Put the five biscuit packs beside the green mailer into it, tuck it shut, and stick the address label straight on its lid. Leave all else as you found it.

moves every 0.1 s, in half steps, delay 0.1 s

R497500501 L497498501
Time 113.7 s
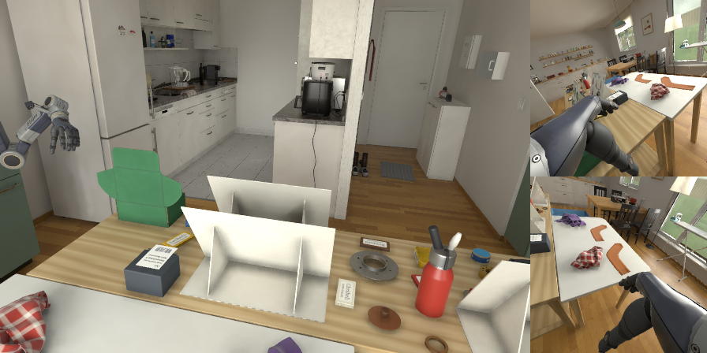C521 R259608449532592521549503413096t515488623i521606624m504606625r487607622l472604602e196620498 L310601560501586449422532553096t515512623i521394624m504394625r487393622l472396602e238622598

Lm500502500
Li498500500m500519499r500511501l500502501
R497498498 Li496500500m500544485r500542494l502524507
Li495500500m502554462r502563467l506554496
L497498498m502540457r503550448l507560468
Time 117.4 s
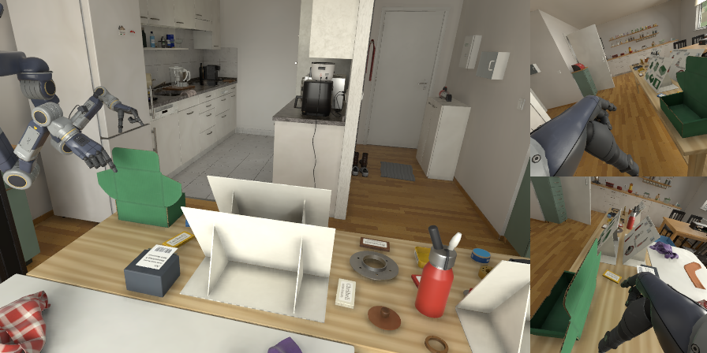C521 R361608535516592535588503453072t515488623i515606624m506544575r490540566l479539560e282620542 L344601656528586458405532502072t515512623i515394624m506456575r490460566l479461560e263622649

hold
hold
hold
hold
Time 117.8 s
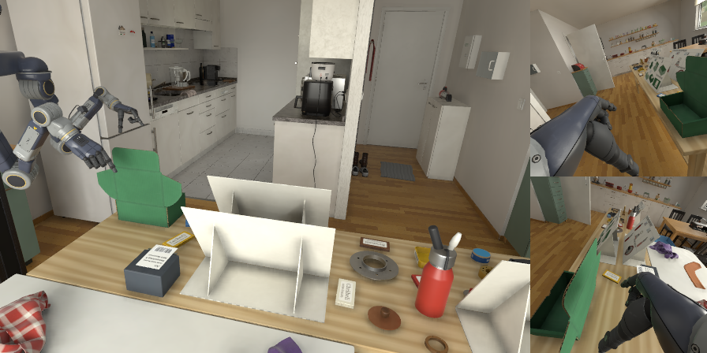C521 R361608535516592535588503453072t515488623i515606624m506544575r490540566l479539560e282620542 L344601656528586458405532502072t515512623i515394624m506456575r490460566l479461560e263622649

hold
R498502496 L498500496
R498512499e502512501 L498512499e502512501
R498528499e502528501 L498528499e501530503
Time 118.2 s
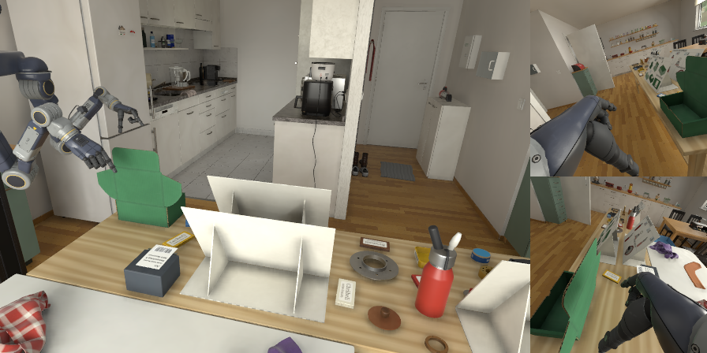C521 R361609535516592535588503453072t515488623i515606624m506544575r490540566l479539560e282620542 L344602656528586458405532502072t515512623i515394624m506456575r490460566l479461560e263622649

R498542499e498542499 L498540499e500540500
R498550499e493546493 L498548499e499544494
R497548498e493544496 L497546498e499544494
R498542496e498542499 L498542496e501542498
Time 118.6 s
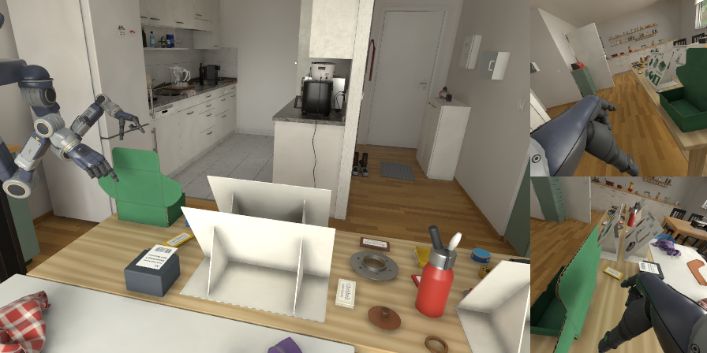C521 R361619535515592535588503453072t515488623i515606624m506544575r490540566l479539560e281628541 L344612656528586458405532502072t515512623i515394624m506456575r490460566l479461560e262630648

R499536497e505538503 L498536496e501540503
R498526499e512532510 L498526499e504536512
Le502518511
hold
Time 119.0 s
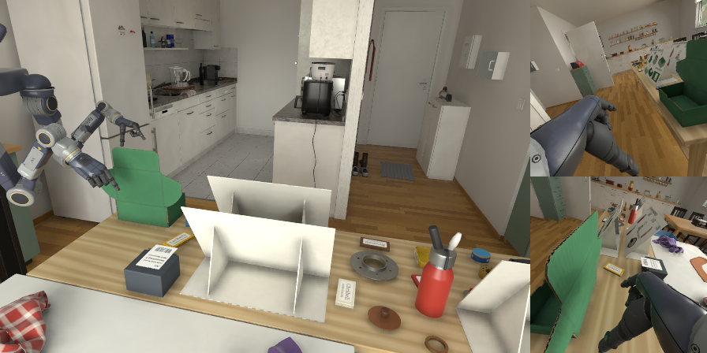C521 R361626535516592535588503453072t515488623i515606624m506544575r490540566l479539560e281637542 L344619656528586458405532502072t515512623i515394624m506456575r490460566l479461560e263639648

hold
hold
hold
hold
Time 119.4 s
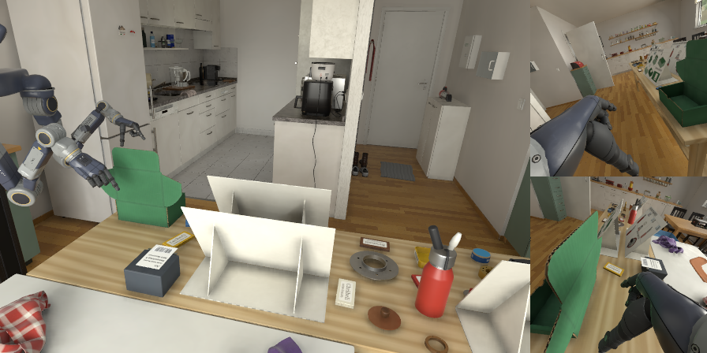C521 R361626535516592535588503453072t515488623i515606624m506544575r490540566l479539560e282637542 L344619656528586458405532502072t515512623i515394624m506456575r490460566l479461560e263639649

R503500499
R514500500501498498500
R529502503501498496500e514500490
R544502505502496494500e518500483
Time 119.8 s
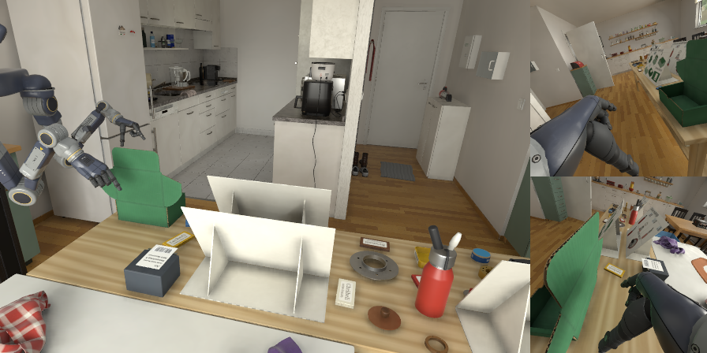C521 R364626535516592536589502454072t515488623i515606624m506544575r490540566l479539560e283637543 L344619656528586458405532502072t515512623i515394624m506456575r490460566l479461560e263639649

R556504506503496492500e525498483
R569506504504496491500e530498479
R577510503507496490500e534496474
R582514499507496490500e535496468
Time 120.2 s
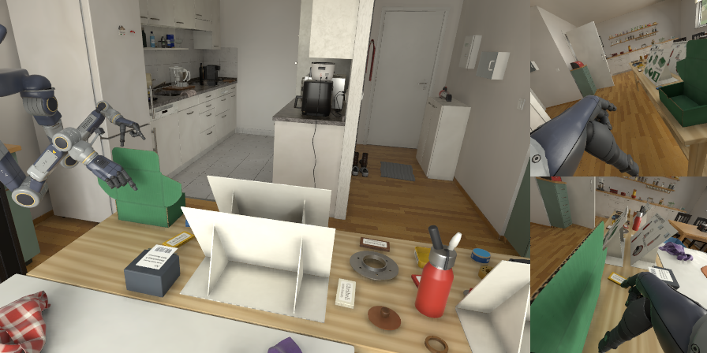C521 R378627537520590538590499457072t515488623i515606624m506544575r490540566l479539560e288637539 L344619656528586458405532502072t515512623i515394624m506456575r490460566l479461560e263639649

R585518491507498490500e535496461
R586524482507500490500e534494455
R582532473507502493500e532494451
R576540461509504494500e528494446
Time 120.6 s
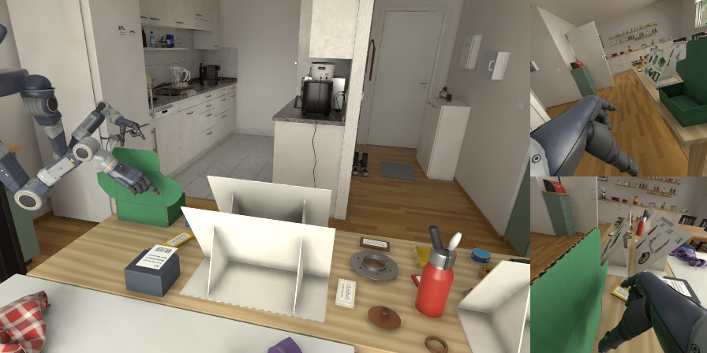C521 R398632535524587543591495458072t515488623i515606624m506544575r490540566l479539560e297635531 L344619656528586458405532502072t515512623i515394624m506456575r490460566l479461560e263639649

R568544451509506494500e523494443
R558548440508510495500e518494443
R547552432508512498500e514494445
R536552430507512500500e510494449
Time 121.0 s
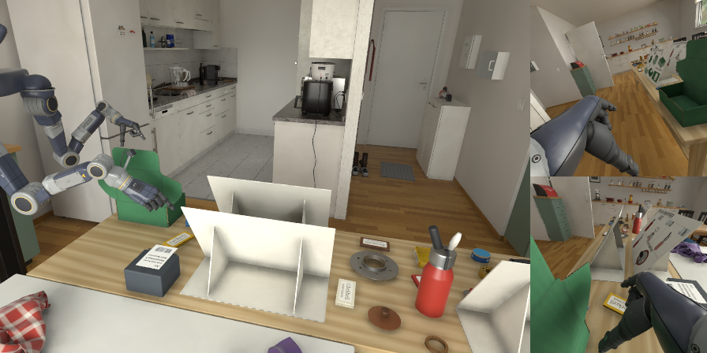C521 R413642524528584546588496453072t515488623i515606624m506544575r490540566l479539560e303633519 L344619656528586458405532502072t515512623i515394624m506456575r490460566l479461560e263639649

R526548431506512499500e505494456
R516544436504512501500e501496462
R508534448504510501500e501496469
R504524462503508499500e500498478
